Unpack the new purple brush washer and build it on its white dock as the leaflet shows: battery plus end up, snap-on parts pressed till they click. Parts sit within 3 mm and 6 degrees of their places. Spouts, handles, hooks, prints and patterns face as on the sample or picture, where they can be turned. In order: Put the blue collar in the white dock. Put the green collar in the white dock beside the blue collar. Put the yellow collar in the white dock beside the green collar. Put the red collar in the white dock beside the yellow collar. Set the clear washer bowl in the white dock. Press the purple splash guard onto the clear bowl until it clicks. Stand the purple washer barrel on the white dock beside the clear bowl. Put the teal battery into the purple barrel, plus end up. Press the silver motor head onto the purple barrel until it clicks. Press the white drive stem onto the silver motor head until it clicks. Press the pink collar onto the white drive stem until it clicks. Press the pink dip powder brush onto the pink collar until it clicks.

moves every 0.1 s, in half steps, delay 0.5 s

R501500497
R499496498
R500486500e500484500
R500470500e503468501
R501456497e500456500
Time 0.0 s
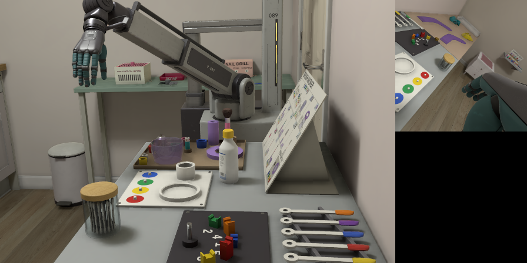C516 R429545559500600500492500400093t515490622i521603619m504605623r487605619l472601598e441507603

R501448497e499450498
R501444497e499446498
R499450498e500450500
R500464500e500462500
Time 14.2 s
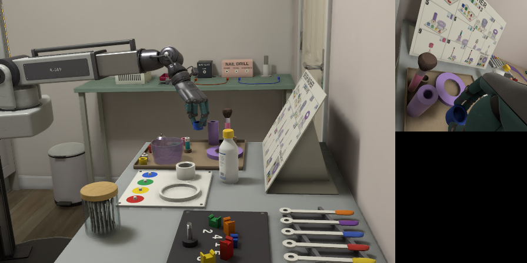C516 R494587598500600500564500423026t515526622i524567623m505568623r492528569l484529560e449540623

R451504413
R451504413
R450504411m501491497r500501497
R451510413
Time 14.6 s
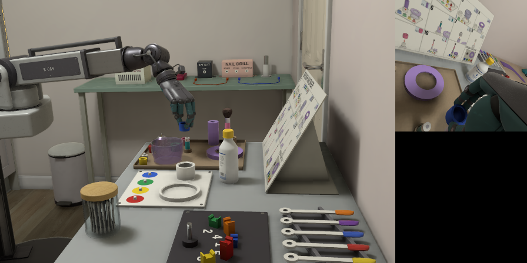C516 R483586579500600501564500423026t515526622i524567623m505568623r492528567l483530558e440539607

R453520416
R458538427
R470560446
R482564469
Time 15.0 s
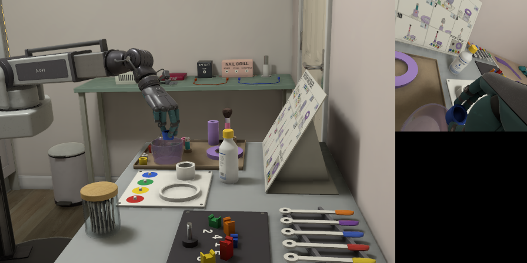C516 R472587560500600501564500423026t515526622i524567623m506568623r492528565l483531556e430539592

R494552487
R499534498
hold
hold
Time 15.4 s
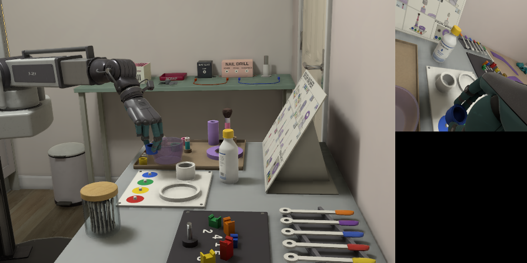C516 R463595544500600501564500423027t515526622i524567623m506568623r492529564l483531556e423546579

hold
hold
hold
R504500502
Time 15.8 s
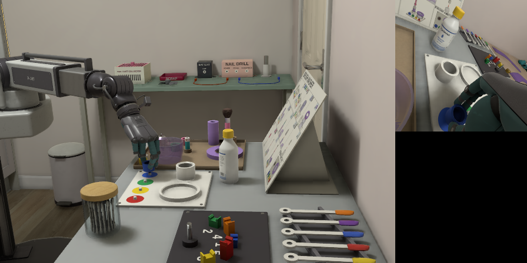C516 R462603542500600500564500423027t515526622i524567623m506568623r492529564l483531556e422553577

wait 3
R503504501
R503508501
R503510501497500499500
R501510502
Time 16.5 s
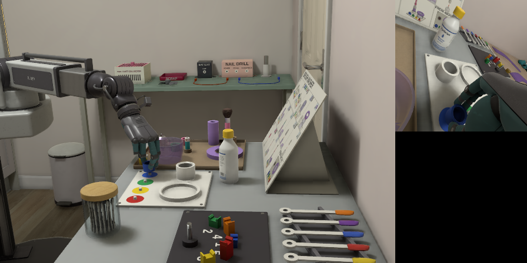C516 R462602543500600500564500423027t515526622i524567623m506568623r492529564l483531556e422553577

R501512502
R501514502
R503510501
hold
hold
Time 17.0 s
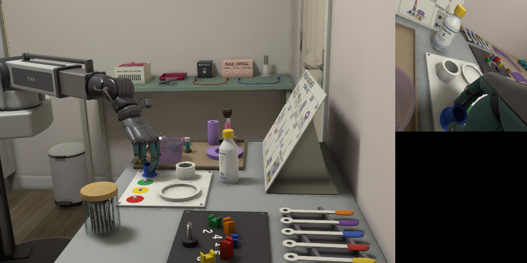C516 R463604543501600499564499423027t515526622i524567623m506568623r492529564l483531556e422554578

R501504502
R501502502t502515496i498491499m500493498r500500499
R501500502t501505499i499497500m500498500
R503498501t500499500i500500499m500501500r499500500l499500500
